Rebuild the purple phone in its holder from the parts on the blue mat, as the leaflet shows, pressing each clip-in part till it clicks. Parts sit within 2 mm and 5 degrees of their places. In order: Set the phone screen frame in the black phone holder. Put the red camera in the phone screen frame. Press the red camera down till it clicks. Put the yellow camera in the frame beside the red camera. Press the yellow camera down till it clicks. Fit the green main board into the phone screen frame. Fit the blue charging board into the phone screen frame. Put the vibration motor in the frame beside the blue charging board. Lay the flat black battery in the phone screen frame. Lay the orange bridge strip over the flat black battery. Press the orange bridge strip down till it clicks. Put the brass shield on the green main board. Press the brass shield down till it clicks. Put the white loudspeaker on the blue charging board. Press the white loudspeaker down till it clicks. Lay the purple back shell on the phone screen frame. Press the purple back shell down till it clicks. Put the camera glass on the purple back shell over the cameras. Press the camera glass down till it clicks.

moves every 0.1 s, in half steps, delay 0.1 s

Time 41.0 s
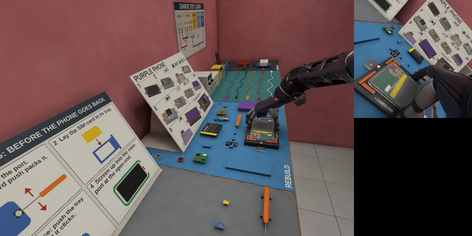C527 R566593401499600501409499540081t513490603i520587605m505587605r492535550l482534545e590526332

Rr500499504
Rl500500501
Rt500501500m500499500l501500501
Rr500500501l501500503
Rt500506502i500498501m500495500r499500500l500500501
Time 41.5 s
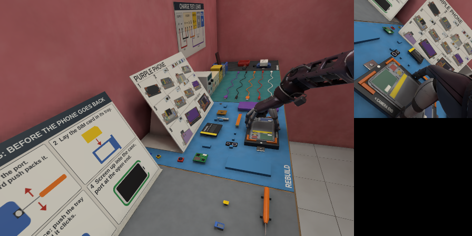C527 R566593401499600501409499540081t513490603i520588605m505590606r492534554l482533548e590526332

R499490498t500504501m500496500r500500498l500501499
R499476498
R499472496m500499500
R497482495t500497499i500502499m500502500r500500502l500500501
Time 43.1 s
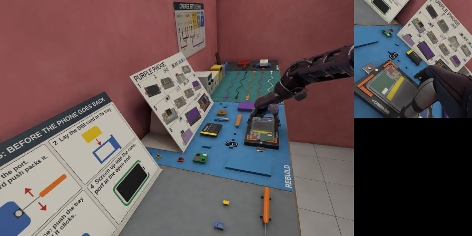C527 R566589401499600500409499540060t513490603i513588604m505537564r492534555l482533550e591523332

Rm500500498
hold
Rt500505501i500497501
R494494490502498499500t500509500i500495501
R488488482505498497500t500508499
R479484471507498496500t500506496i500496499e538468482
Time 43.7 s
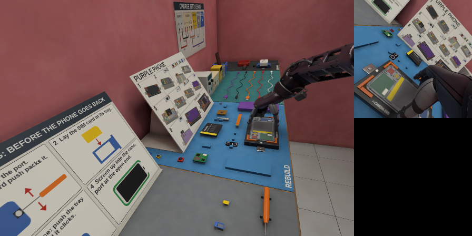C527 R565589400500600502408499540049t513498604i513581606m505537562r492534555l482532550e594520331

R469486462509498496500t500505494e538464482
R459488455509498496500t499504495i499500498
R454492450509498496500t499506493i499497494
R450494449509498496500t500506493i500496494
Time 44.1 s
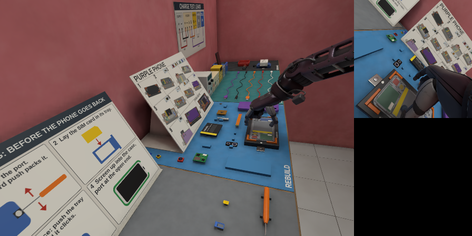C527 R559587394503600507408500539043t513503598i513580605m505537562r492534555l482532550e599513328

R448496448509498496500t500505494i500496494
R446496449509498496500t501505496i500497494
R443496453509498496500t501505498i500496494
R442498457509498496500i500496494
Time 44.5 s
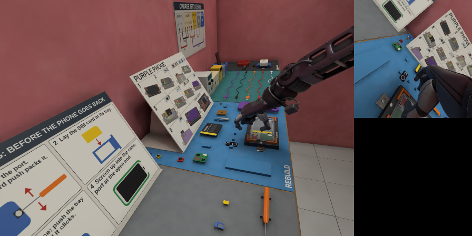C527 R549586384505599514407500538032t513510591i513573596m505537562r492534555l482532550e599503327

R441498459509498496500t500506499i500495496
R439498460509498496500t500505500i500495498
R437498464509498496500i500495499
R436500468509498496500i500495500
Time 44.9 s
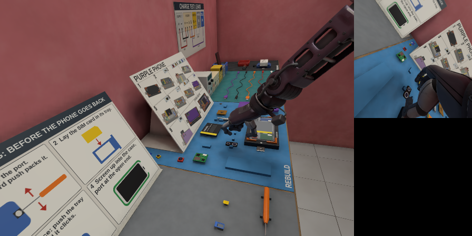C527 R536586376508597522407500536023t513516591i513567591m505537562r492534555l482532550e586491331

R433500471509498496500i500495500
R432500477509498496500i500495500
R431500481511498497500t500496500i501495500
R432500485511498497500i501495500e415490507
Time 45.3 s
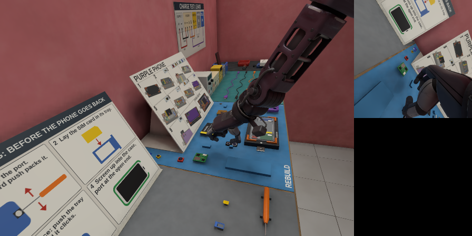C527 R523586371510595529406500535019t513516591i514560591m505537562r492534555l482532550e569486333

R430502489509498496500i501495500e415496505
R429504495509498496500i501495500
R430504499511498497500i500495500
R431508503511498497500i500495500
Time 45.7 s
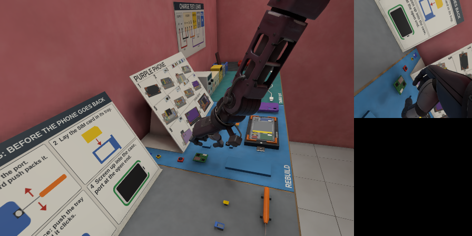C527 R511586370512593534406500534020t513513591i515555591m505537562r492534555l482532550e557485334

R433510508511498497500i500495500
R438516514511498497500i501495500
R443520517511496497500i501495500
R455524519509498496500i501495500
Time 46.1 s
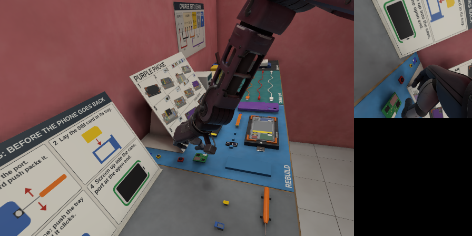C527 R496590373514590542405500532017t513513591i516549592m505537562r492534555l482532550e543492334

R469526520509498496500i501495500
R485526517509498498500i500495500
R494522513506498500500t500503500i500498499l501500499
R498514506i500498500l501500500
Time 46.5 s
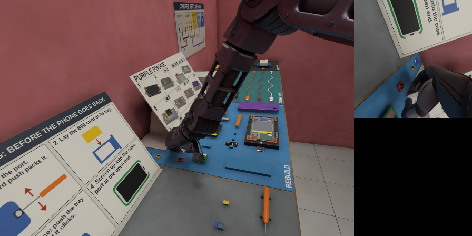C527 R492595377515587547405500531014t513514591i516543592m505537562r492534555l482532550e539499335

Rt500505500i500499500
Rt501505500
Rt501505500
Rt501505500
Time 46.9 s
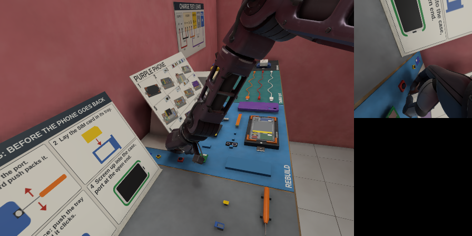C527 R492596378515587547405500531007t514520591i516543592m505537562r492534555l483532550e539500335

Rt500505500
Rt500505500
R502498501t500505500
Rt500506500
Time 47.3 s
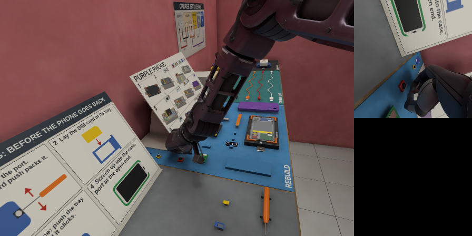C527 R492596378515587547405500531002t514525591i516543592m505537562r492534555l483532550e539500335

Rt500506500
Rt500506500
Rt500506500
Rt500505499
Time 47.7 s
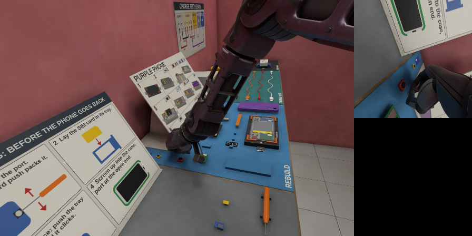C527 R492596378515587547405500531000t514532591i516543592m505537562r492534555l483532550e539499335

R501504498502500499500t500501499i500498499
R501514498t501502498i501496498m500500498r500500498l500500499
R501520498m500500497l500500498
R501520498r500500497
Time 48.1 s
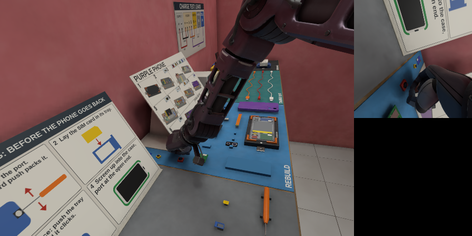C527 R492598378516586548405500531000t515533591i516542592m505537561r492534554l482533549e539502335

R499514496m500500498l500500498
R498506491m500500498
R496502486r500501499l500501499
R495502482l500501499
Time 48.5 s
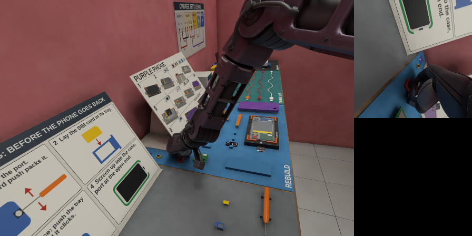C527 R492600378516586548405500531000t515533591i517542591m505537558r492534552l482533547e538503336

R495502482r499501499
R495502482
R496500484
R497494489
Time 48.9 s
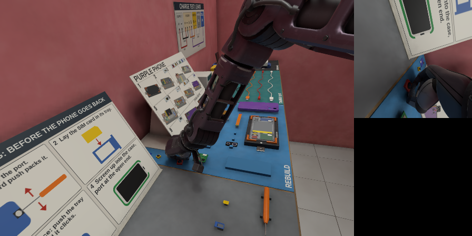C527 R491600375516586548405500531000t514533591i517542591m505537558r491535551l482534547e538503336

R499486496
R500476500
R501476498
R501484498
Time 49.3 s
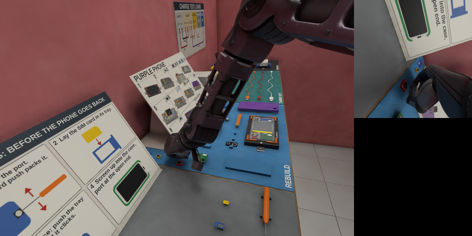C527 R491596374516586548405500531000t515533591i517542591m505537558r491535551l482534547e539500335

hold
hold
R499496496491502504500
R498494493479502507500t500500499i500501499
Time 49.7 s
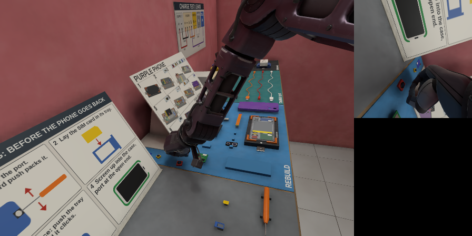C527 R491596374516587547405500531000t515533591i517542591m505537558r491535551l482534547e539499335

R498494491473500509500t500494500i499509500m500500502r500500502l500500501
R496496491473500509500t499489501i498516500m500500504r501499503
R496496491470500510500t500488500i498515500m500500504l500500502
R496498491470500510500i498509500m500500503r500499502
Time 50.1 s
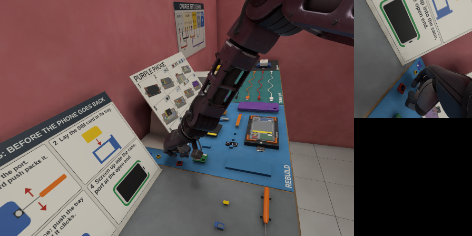C527 R490595372510596528405500532010t514524591i515555591m505536561r492534554l482534548e542498336

R498500491473500509500r500500502
R500502492477500508500t500499500l500499502
R499500496486500504500l500500501
Rl501499501
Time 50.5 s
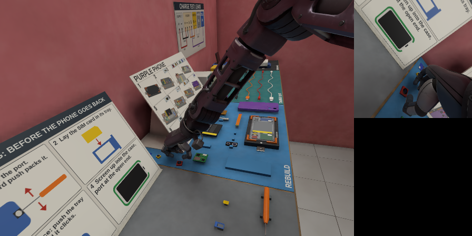C527 R490596370504599512405500532015t514520591i514558591m505536562r492534556l482533550e547500337

hold
R499498498500500500500
hold
R501498498
hold
R501500498498496501500
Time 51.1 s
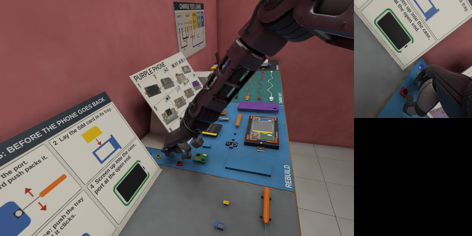C527 R490595370504599512405500532015t514520591i514558591m505536562r492534556l483532550e547500337

R501502496491490504500
R502502494484484506500
R502502494482482505500
R501506496487486503500
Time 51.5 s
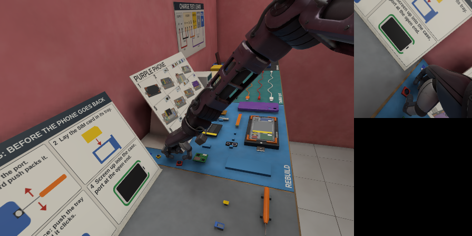C527 R490596370501600504403500524015t514520591i514558591m505536562r492534556l483532550e551504338

R499512496494492500500
R497516497
R499516498
R499510498
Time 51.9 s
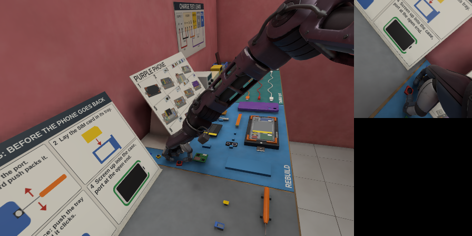C527 R490599369500600500402500519015t514520591i514558591m505536562r492534556l483532550e552509339

R501504498
hold
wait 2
Rt500505500i500495500
hold
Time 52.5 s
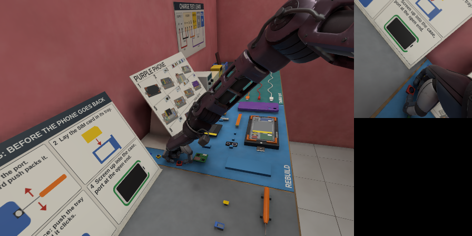C527 R490600369500600500402500519015t514520591i514558591m505536562r492534556l483532550e552510339

hold
Ri500495500
Rt500501500
Rt500497500i501495500
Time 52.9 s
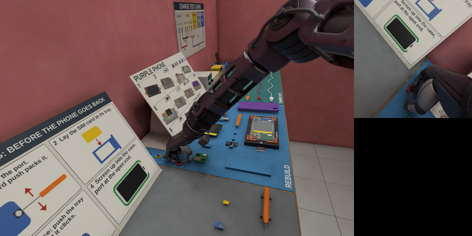C527 R490600369500600500402500519007t514525591i515553592m505536562r492534556l483532550e552510339

Rt500499499i500499499
Rt501503498i501497498m500500498r500500498l500500498
R499496498i500499498m500500497
R499488498t500504499i500497499r500500497
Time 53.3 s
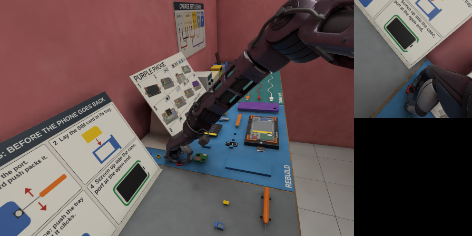C527 R490600369500600500402500519007t515524590i515551591m505536562r492534555l483532549e552509339

R501480498i501496499m500500497l500500498
R501472498m500500497r500500498
R499474496t500504499i501495498r500500498l501500498
Rm500500497r500500498l501501498
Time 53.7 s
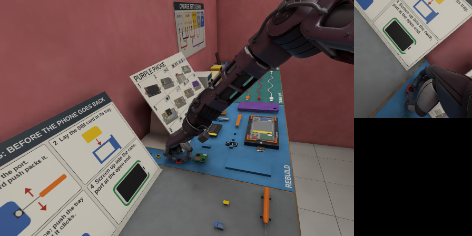C527 R490596370500600500402500519006t514525590i516551592m505537558r492534552l482533547e552506339

hold
Rm500500498r499500498
hold
R502496499m500501499r500501498l500501499
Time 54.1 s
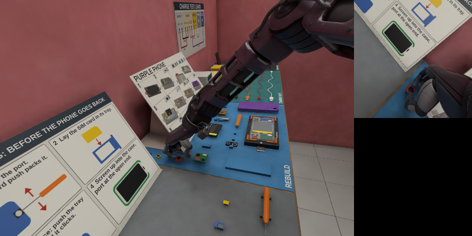C527 R490595369500600500402500519006t514525591i515551592m505537555r492534550l483533545e553505338

R520490503499504502500
R544482512498508501500
R575482521498510501500
R594484526496510499500e573496498
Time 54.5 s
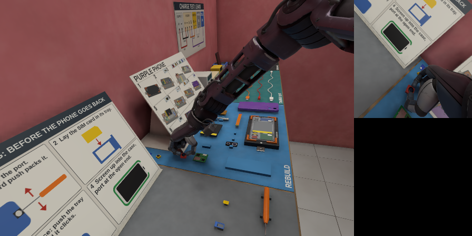C527 R498592372499600499403500524007t514525591i515551592m505537554r492534549l482534544e559503338

R606490530496510499500r499501499l500500499e581502494
R610492531496510499500e575506492
R612494531496512501500e570506488
R610496531496512501500
